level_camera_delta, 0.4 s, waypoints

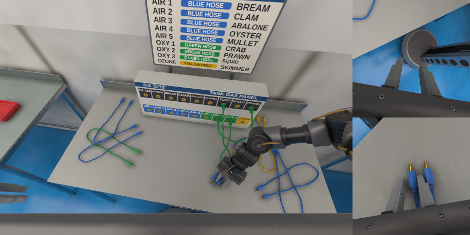R 206 773 190, -31 92 -26, -74 -6 67, 24. L -491 555 99, 54 84 9, 59 -30 -75, 30. Base. Head 0 54. Camera 791, 0 81 58, 100 0 0

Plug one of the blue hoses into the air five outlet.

R499501500500500500496 L500500500 B500500500 E499501
